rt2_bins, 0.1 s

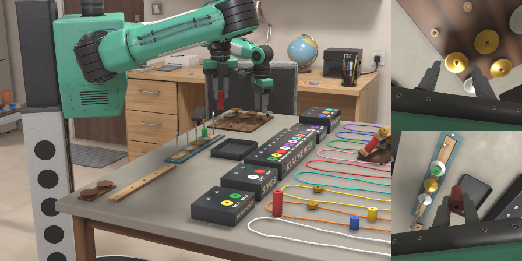R 444 13 177, 0 0 -100, 100 6 0, 22. L 647 281 59, 0 0 -100, -19 98 0, 56. Base. Camera 156 -1776 569, 11 96 -27, 99 -12 -2

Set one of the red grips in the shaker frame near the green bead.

0 125 145 130 127 128 125 226 128 128 128 128 128 128 126 128 128 128
